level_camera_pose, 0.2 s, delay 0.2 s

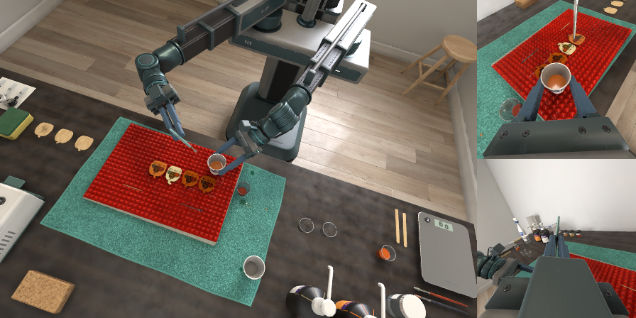R -86 523 337, 44 -2 -90, -83 38 -42, 5. L 24 678 337, -70 63 -34, -44 -1 90, 49. Camera 738, 11 88 46, 99 -13 0
R479631334544498410417538458005 L506669334430563466456499590049

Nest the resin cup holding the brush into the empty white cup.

R479619334544497410417538458005 L506657334430562466456499590045
